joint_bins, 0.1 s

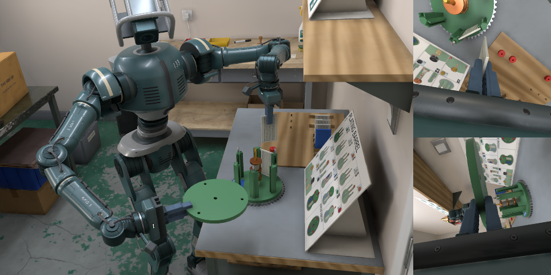R joints 67 55 -87 65 3 65 -22, 565 -239 185, 27 96 -2, -1 -2 -100, 12. L joints 94 52 -82 110 -84 100 120, 428 224 234, 0 0 -100, -88 47 0, 3. Torso joints 445. Base. Camera 1310 -680 905, -71 50 -50, 62 78 -8

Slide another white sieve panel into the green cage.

128 128 128 128 128 128 128 1 130 118 129 132 131 129 150 1 128 128 128 128
